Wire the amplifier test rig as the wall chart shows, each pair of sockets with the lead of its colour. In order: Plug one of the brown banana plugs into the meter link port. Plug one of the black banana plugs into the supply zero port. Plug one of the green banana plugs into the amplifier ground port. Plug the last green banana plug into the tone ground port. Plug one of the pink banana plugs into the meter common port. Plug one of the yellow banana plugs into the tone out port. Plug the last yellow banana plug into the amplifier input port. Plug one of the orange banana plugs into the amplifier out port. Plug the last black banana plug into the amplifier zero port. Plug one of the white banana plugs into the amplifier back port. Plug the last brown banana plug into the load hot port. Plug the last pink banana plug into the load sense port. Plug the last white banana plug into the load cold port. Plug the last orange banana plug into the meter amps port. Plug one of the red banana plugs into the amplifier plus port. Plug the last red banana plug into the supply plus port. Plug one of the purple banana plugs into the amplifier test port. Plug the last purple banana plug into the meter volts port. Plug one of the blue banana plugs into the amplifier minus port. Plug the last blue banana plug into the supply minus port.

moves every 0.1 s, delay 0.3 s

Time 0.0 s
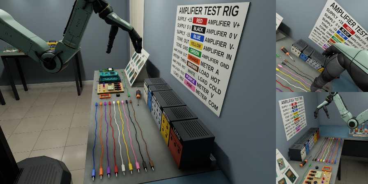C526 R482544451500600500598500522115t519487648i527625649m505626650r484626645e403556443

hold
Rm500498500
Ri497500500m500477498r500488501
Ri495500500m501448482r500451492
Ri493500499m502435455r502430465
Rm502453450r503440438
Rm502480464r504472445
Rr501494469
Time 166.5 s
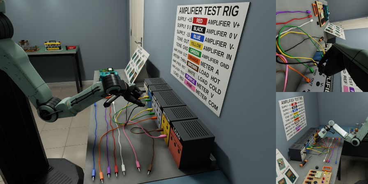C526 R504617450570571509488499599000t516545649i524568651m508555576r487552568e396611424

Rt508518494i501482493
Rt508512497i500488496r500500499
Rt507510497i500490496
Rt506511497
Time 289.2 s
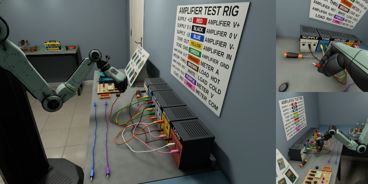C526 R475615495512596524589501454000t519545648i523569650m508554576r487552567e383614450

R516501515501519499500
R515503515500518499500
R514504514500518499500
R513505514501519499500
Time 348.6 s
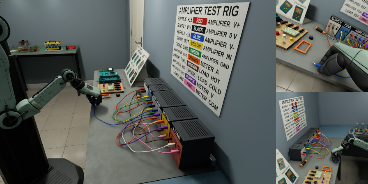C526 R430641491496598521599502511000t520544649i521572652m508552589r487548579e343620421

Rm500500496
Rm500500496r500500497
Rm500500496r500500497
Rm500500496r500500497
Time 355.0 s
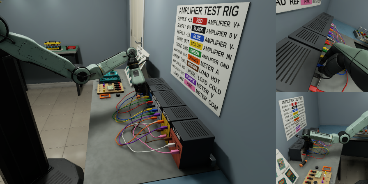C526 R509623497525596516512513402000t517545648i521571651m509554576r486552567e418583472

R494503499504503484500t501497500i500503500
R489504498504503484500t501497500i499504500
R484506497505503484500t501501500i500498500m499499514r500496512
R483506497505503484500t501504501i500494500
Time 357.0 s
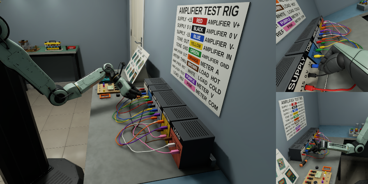C526 R503626496579556524512524404000t519551649i522563651m508553582r486548574e387610459

R512500503m500501497r500501497
R512500505
Rm500501498r500501498
Rr500502499
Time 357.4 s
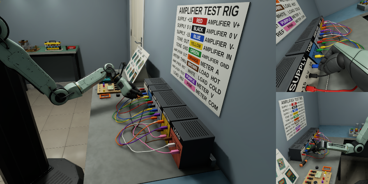C526 R504626496579556524512524404000t519551648i522563651m508553578r486549570e389609459

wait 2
R507500502t504528487i506471486m500500501r500500501
R501500501t502512495i503486494m500499506r500498505
R501500501t501494499i499507499m499501509r500497509
R501500500t500487501i498512500m499499511r500499508
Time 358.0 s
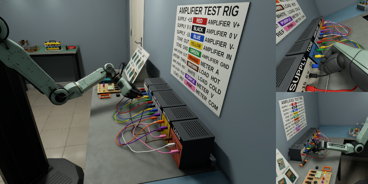C526 R504626496579556524512524404000t519551648i522563651m508554576r486552568e389609460

R500499500t500485501i498511499m500499509r500499507
R499497498500500501500t501493501i500503500m500500503
R494488491500497502500t500498500i500501500m500500502
R489478483500493504500t500498500i499502500
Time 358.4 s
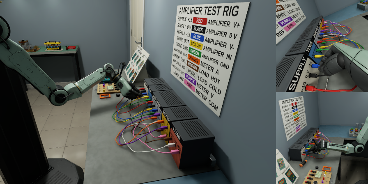C526 R504626496580556524512524404000t519548648i522567650m508554583r486549574e388610459

R485474473501490506500t500494500i499507500m500499501
R483474466501489508500t500491500i499509500
R481478461500488508500
R480481460499488507500
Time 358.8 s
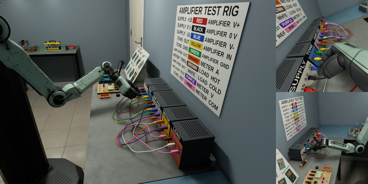C526 R501621493576558528516525405007t519538649i521574650m508553589r486549579e386611456

R479483459500489506500
R479484458500489506500
R479484458500489505500
R479485459500490504500
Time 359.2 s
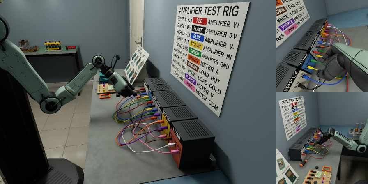C526 R492611477563566541530528409019t519529649i520583650m508553590r486549579e381615446

R481486463500491504500
R484488468500492503500
R490493475500493503500
R495497483500493503500
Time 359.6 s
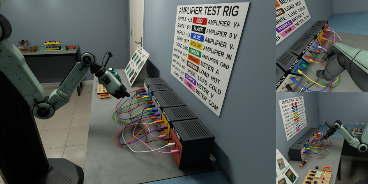C526 R483605461552570550541531414020t519529649i520583650m508552590r486549579e378617437

R499499491
R500500497500499501500
hold
hold
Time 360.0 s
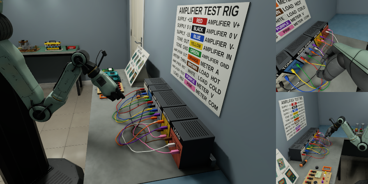C526 R477601449542572556550533420020t519529649i520583650m508552590r486549579e379617432

hold
hold
hold
hold
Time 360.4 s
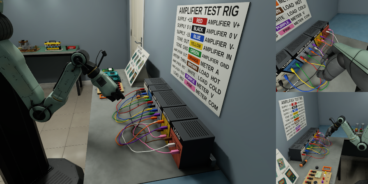C526 R476600447539572557552534422020t519529649i520583650m508552590r486549579e380617432

hold
hold
hold
hold
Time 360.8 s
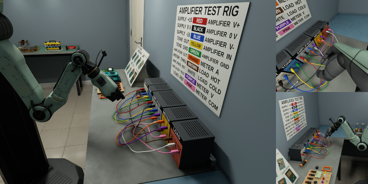C526 R476600447539572557552534421020t519529649i520583650m508552590r486549579e380617432

hold
hold
hold
hold
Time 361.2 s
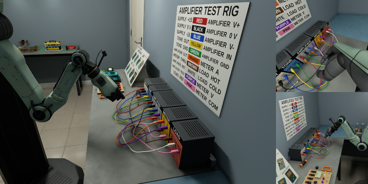C526 R476600447539572557552534421020t519529649i520583650m508552590r486549579e380617432

done
